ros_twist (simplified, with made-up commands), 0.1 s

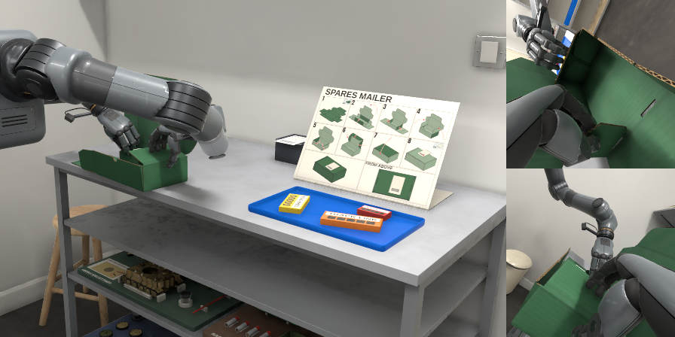R 492 -102 891, 4 45 -89, 7 89 45, 55, tips 17 11 123, 27 83 125, 6 82 124, -16 83 121. L 546 119 858, 44 -4 -90, 5 100 -2, 0, tips 17 -39 122, 24 -52 123, 6 -52 124, -13 -53 120. Base. Camera -569 -1278 1307, 75 60 -28, 63 -78 2

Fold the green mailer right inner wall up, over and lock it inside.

right_twist: {linear: {x: 0.010, y: 0.056, z: -0.041}, angular: {x: -0.52, y: -0.07, z: -0.03}}
right_gripper: {position: 0.056}
right_thumb: {thumb_x: 0.005, thumb_y: 0.013, thumb_z: 0.000}
right_index: {index_x: 0.000, index_y: 0.000, index_z: 0.000}
right_middle: {middle_x: 0.000, middle_y: 0.000, middle_z: 0.000}
right_ring: {ring_x: 0.000, ring_y: 0.000, ring_z: 0.000}
left_twist: {linear: {x: 0.000, y: 0.000, z: 0.000}, angular: {x: 0.00, y: 0.00, z: 0.00}}
left_gripper: {position: 0.000}
left_thumb: {thumb_x: 0.000, thumb_y: 0.000, thumb_z: 0.000}
left_index: {index_x: 0.000, index_y: 0.000, index_z: 0.000}
left_middle: {middle_x: 0.000, middle_y: 0.000, middle_z: 0.000}
left_ring: {ring_x: 0.000, ring_y: 0.000, ring_z: 0.000}
cmd_vel: {linear: {x: 0.000, y: 0.000}, angular: {z: 0.00}}
